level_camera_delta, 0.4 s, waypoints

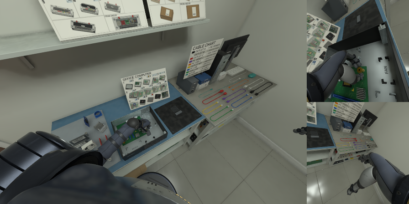R 513 353 106, 0 100 0, 37 0 93, 96, tips 15 -12 123, 21 106 124, 4 106 125, -13 107 122, -28 104 102. L -59 743 346, -7 99 -10, -58 -12 -81, 23, tips 15 -28 124, 24 -66 125, 7 -66 125, -10 -41 66, -21 -39 59. Base. Camera 787, 0 76 65, 100 0 0

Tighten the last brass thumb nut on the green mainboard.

R501500499 L501500499500500500499t500499500i500500500r500501499l500500500 B500500500
